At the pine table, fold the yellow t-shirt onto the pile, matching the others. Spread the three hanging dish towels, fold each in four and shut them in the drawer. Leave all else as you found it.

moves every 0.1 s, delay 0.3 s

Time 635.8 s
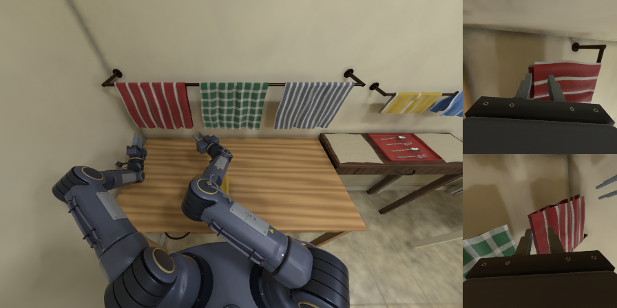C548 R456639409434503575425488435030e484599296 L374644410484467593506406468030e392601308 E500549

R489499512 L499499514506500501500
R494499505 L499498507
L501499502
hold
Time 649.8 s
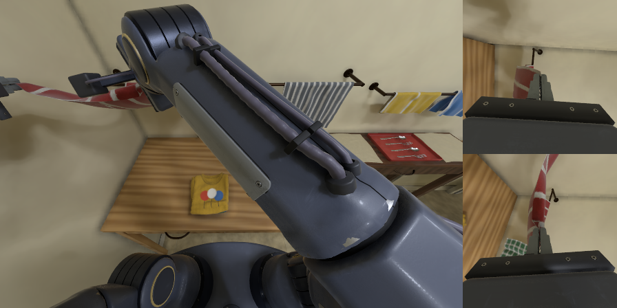C548 R455537336442546567465412531002e539532241 L383537336472533590497406533002e425545214 E500549

R507473484497499502500 L507474484497505498500
R507474485496499502500 L507475485498505497500
R508474485496499502500 L508474485498505497500
R508474485497500502500 L509474486497505498500
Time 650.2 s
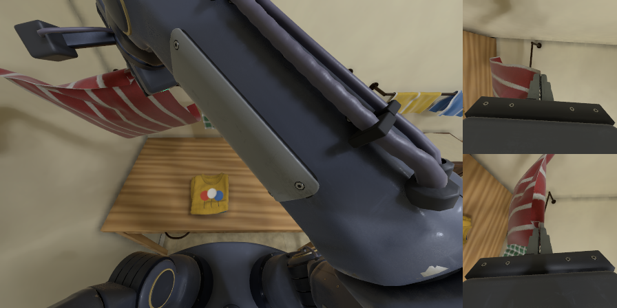C548 R457528331441548566467412535002e541531241 L385527330478536591497407536002e422546214 E500549

R508477487497500502500 L508476487497504498500
R507479488497500502500 L507479488498504498500
R505484491 L505484491499503499500
R504489494499500501500 L504489494499502499500
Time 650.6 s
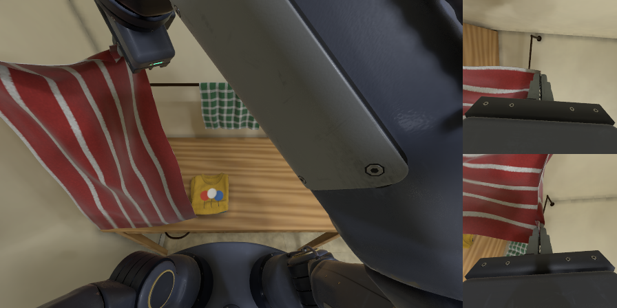C548 R460516324439549562469413539002e542531242 L388516323487540591496408540002e421545217 E500549

R503495497 L503494497
R502498499
hold
hold
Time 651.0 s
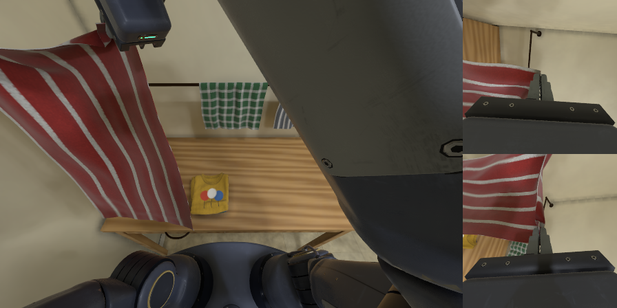C548 R461511321438550561471414541002e542531243 L390510320491542590496409542002e420543221 E500549

hold
hold
R502500500 L502500500
R503500501 L502500501
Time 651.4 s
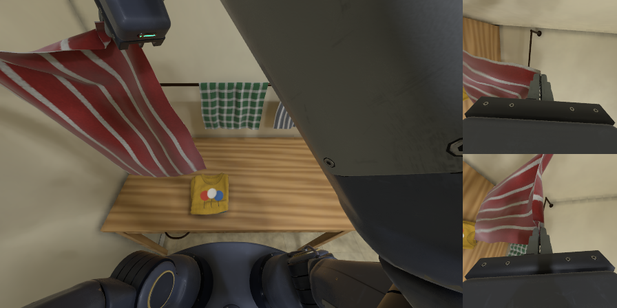C548 R461510320438550561471414541002e542531243 L390510320491542590496409542002e420543221 E500549

hold
hold
hold
hold
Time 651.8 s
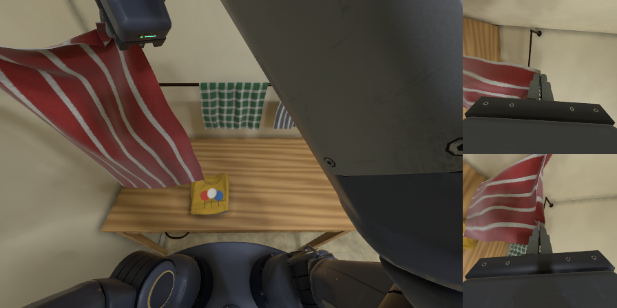C548 R461511321438550561471414541002e542531244 L390510320491542590496409542002e420543221 E500549

hold
hold
hold
hold
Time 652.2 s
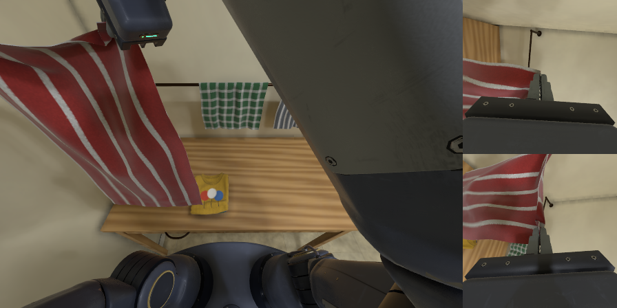C548 R461511321438550561471414541002e542531244 L390510320491542590496409542002e420543221 E500549

hold
hold
hold
hold
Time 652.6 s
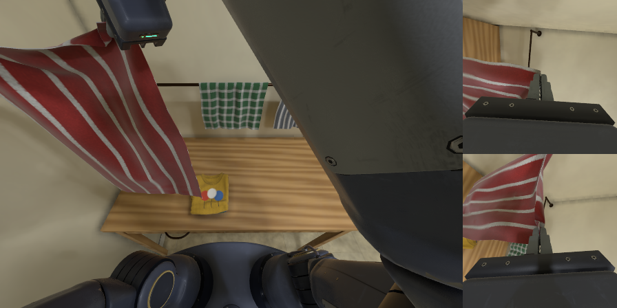C548 R461511321438550561471414541002e542531244 L390510320491542590496409542002e420543221 E500549

hold
hold
hold
B500498500
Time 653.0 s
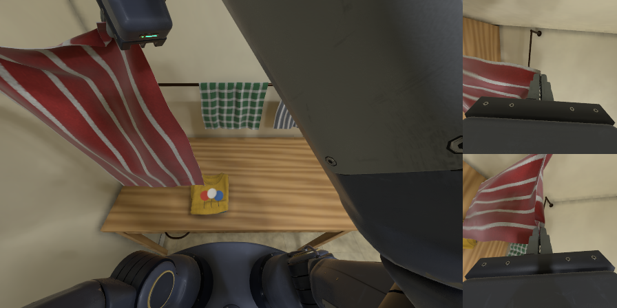C548 R461511321438550561471414541002e542531244 L390510320491542590496409542002e420543221 E500549

B500489500
B500476500
B500462501
B501452501
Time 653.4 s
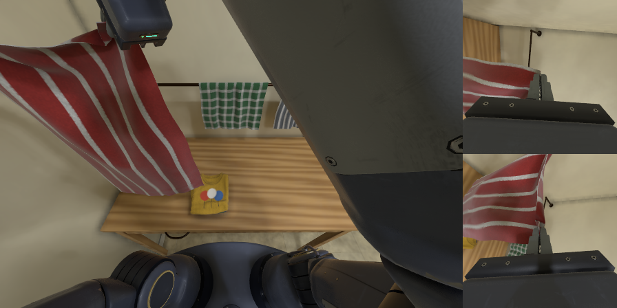C548 R461511321438550561471414541002e542531244 L390511320491542590495409542002e420543221 E500549

B501444501
B501437500
B500435501
B501435501
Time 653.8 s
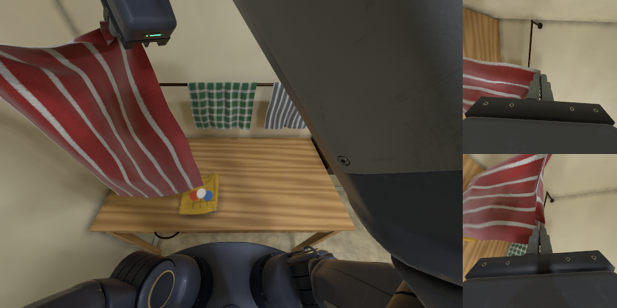C548 R462510321438550561471414541002e543531244 L391510320491542590496409542002e421543221 E500549

B501436501
R502499500 B501444500
Re496501499 B500452500
B500465500
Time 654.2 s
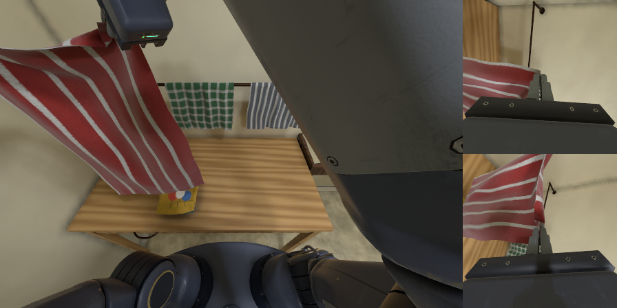C548 R461511321438550561471414541002e539531244 L390510320491542590496409542002e417543221 E500549

B500477501
hold
hold
hold
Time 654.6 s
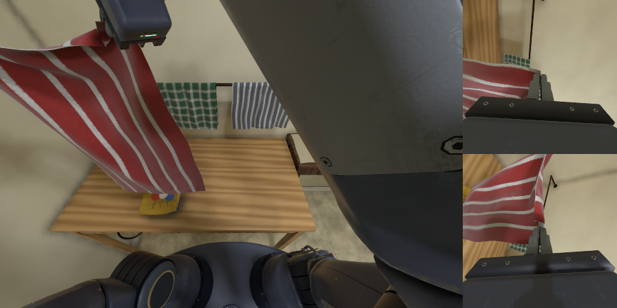C548 R461510321438550561471414541002e539531243 L389510320491542590496409542002e418543221 E500549

hold
hold
hold
hold
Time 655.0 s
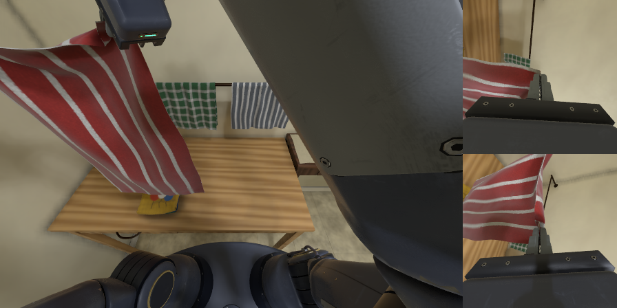C548 R461510321438550561471414541002e541531243 L390510320491542590495409542002e421543221 E500549

hold
hold
hold
hold
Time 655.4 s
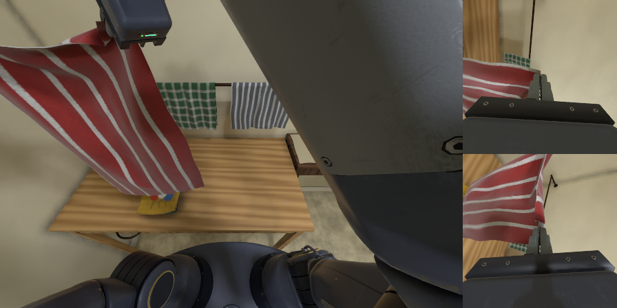C548 R461510321438550561471414541002e541531243 L390510320491542590496409542002e420543221 E500549

hold
hold
hold
hold
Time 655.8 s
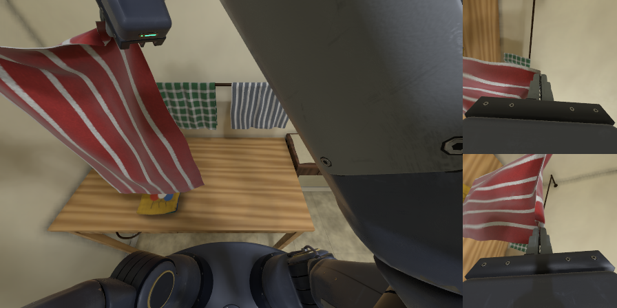C548 R461510321438550561471414541002e541531243 L390510320491542590496409542002e420543221 E500549

hold
hold
hold
hold
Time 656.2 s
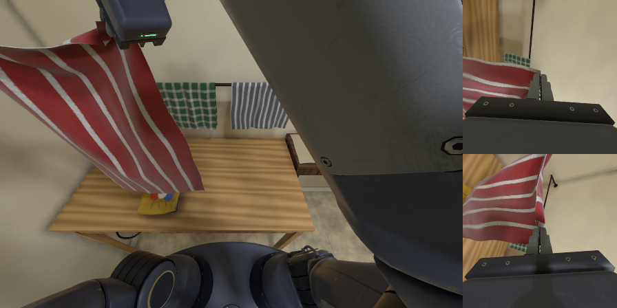C548 R461510321438550561471414541002e541531243 L390510320491542590496409542002e420543221 E500549

hold
hold
hold
hold
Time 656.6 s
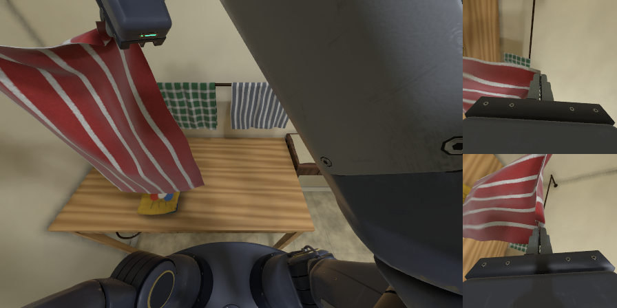C548 R461510321438550561471414541002e541531243 L390510320491542590496409542002e420543221 E500549

hold
hold
hold
hold
hold
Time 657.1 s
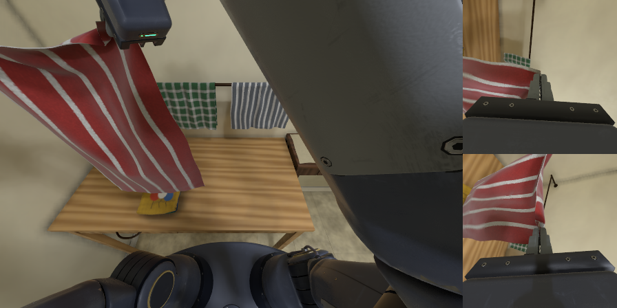C548 R461510321438550561471414541002e541531243 L390510320491542590496409542002e420543221 E500549

hold
R506500500499501500500 L506500504500501500500
R511501501499502500500 L511500509500503500500
R517501501498503500500 L517501514500504500500
R520502502498503500500 L521501518501505500500
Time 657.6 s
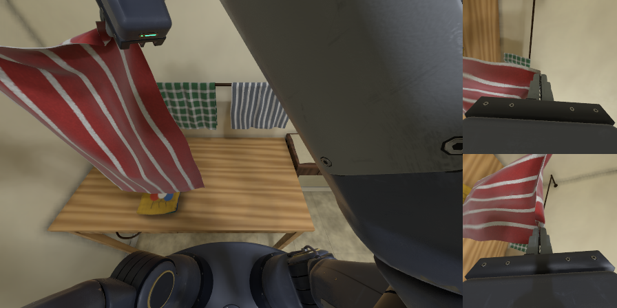C548 R461510321438550561471414541002e541531243 L390510320491542590496409542002e420543221 E500549

R522503502498504500500 L524502521501506500500
R524503502497505500500 L526503522501507500500
R524503502497505500500 L526503522501507500500
R525503502497505500500 L526503521501507500500
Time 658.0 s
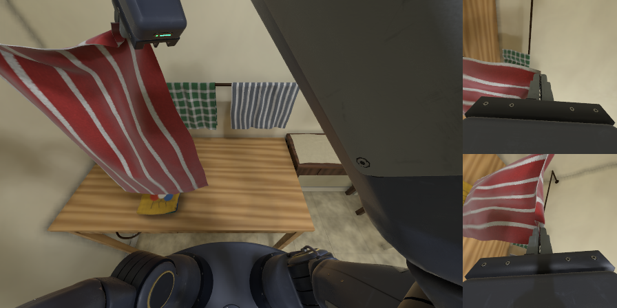C548 R467511321440551562472415544002e544531242 L395511325496542591498409542002e420543223 E500549

R524503501497505500500 L527502521501507500500
R524503501497505500500e511500495 L527503520501507500500
R523504501497505499500e510501495 L528503520501507500500
R523504501498504499500e511501497 L528503520501507500500
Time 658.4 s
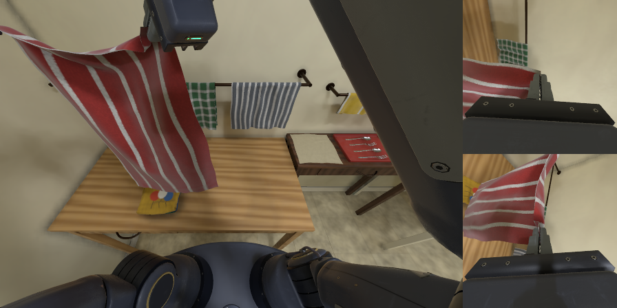C548 R474512322444553564475416548002e550530241 L404512333504541591501409541002e419542226 E500549

R523504501498504500500e512501498 L527503519501507500500
R523504501497505500500 L528504519501507500500
R523504501497505500500 L527503517501506500500
R522504500497505500500 L528504517501506500500
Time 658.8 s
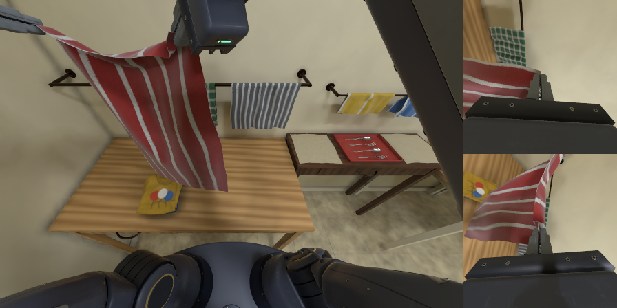C548 R485514323449556565478418553002e555530239 L415514343514539591505408539002e419540230 E500549

R522504500497505500500 L528504516501507500500
R521504500497505500500 L528504515500507500500
R521505500497505500500e524501510 L527503514501507500500
R520505500497504499500e538502526 L528504514501507500500
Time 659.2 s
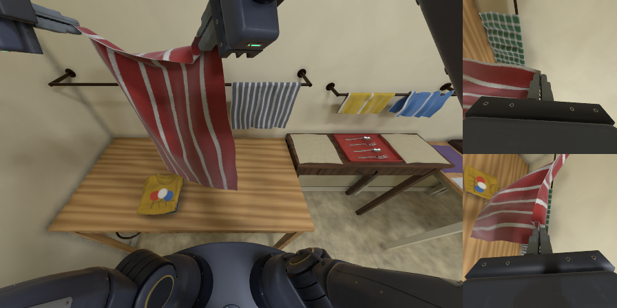C548 R493516324453558566481420557002e561531239 L425515350521538590508408538002e419539235 E500549

R521505499498504500500e540504531 L529505514501506500500
R521504499498505501500e535506528 L530505514501505500500
R519505498499506501500 L529504513501504499500
R520505498499506500500 L528504512501504499500
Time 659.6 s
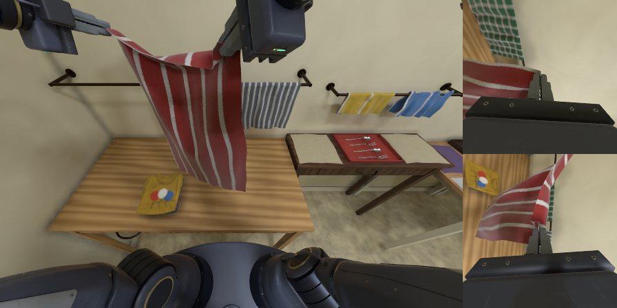C548 R502518324458562567485423562002e570531243 L437517357531537587512407535002e420537240 E500549

R518505498499505500500 L529505513502504499500
R519505498498505501500 L530505513502504500500
R518506498498506501500e515507510 L531506512501504500500
R518507498498506501500e512506505 L530506511501504499500
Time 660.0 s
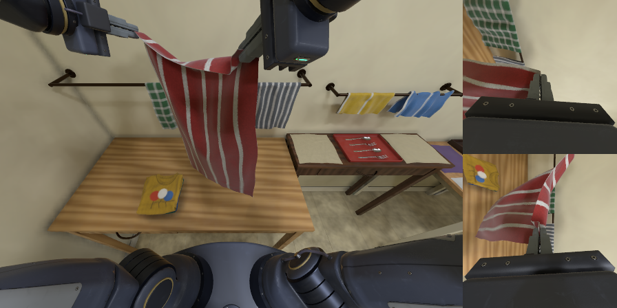C548 R510520323462562569491424564002e583534254 L449520363537536586514407534002e421536245 E500549

R518507497498505500500e511506503 L530506511502505499500
R517506496498505500500e512506503 L530506512502505499500
R517506497498505500500e511505502 L530505511501504499500
R517507497498505501500e510506500 L530506510501504499500
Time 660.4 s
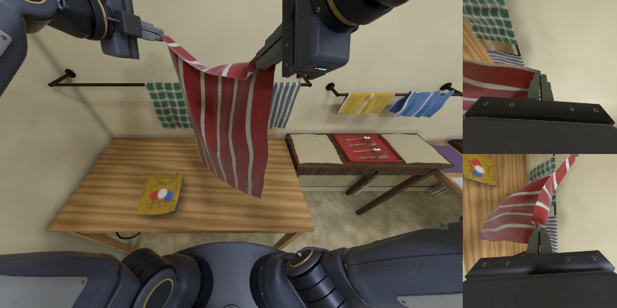C548 R517523323467563570497425566002e590537258 L461522369542534584515406531002e423535250 E500549

R517507497499505501500e510506499 L530506510502504500500
R517506497499506501500e509505497 L531506510502504500500
R516506497498506500500e509504496 L531506509501504499500
R517507497498506500500e509505496 L531507509501505499500
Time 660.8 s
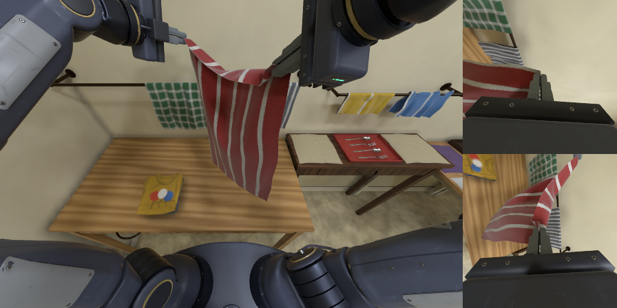C548 R524525322471565570502427568002e595540260 L474525374548532582515405529002e426534256 E500549

R516507496498505500500e509506498 L530506509502505499500
R517507496498505501500 L531506508502504499500
R516507497498505501500 L531506507502504499500
R517507497499506501500 L531506507501504500500
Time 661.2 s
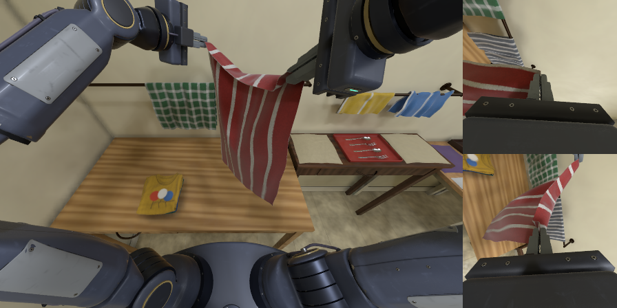C548 R531528322476566571508428569002e598542258 L486528379553531579516405526002e429533262 E500549

R516506497499505500500 L530506506501504500500
R517506497498505500500 L530506505501504499500
R517506497498505501500 L530506504502504499500
R517507497499506501500 L531506504502505499500
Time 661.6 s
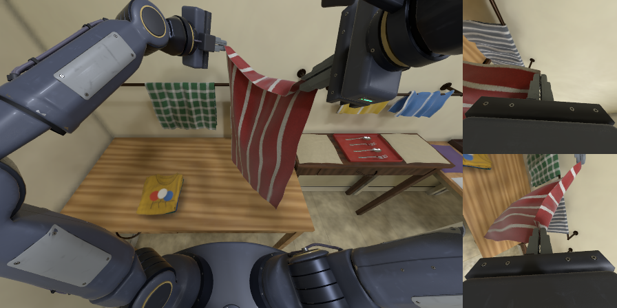C548 R538531321481567571514430570002e603545259 L499531383558529576517404523002e433533269 E500549

R517507497499505500500 L531506504502504499500
R517506497498505500500 L530506503501504499500
R517506498498505500500 L530506502501504499500
R517506498499504500500 L530505502501503499500
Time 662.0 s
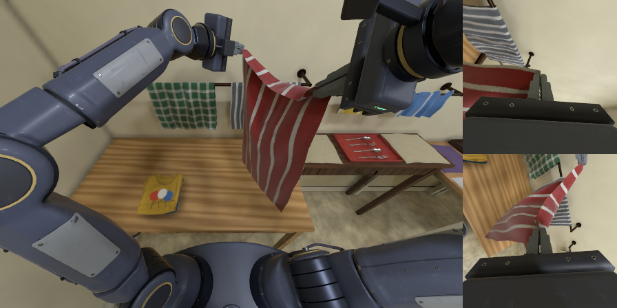C548 R545534320485569571520432570002e606548258 L512534385563527573517404520002e438534275 E500549

R517506498500504500500 L531506502501503499500
R518506498499504500500e509508493 L530506502501502499500
R518506498499504500500e507507491 L530506502501503499500
R518506497499504500500e507507489 L530506501501503499500
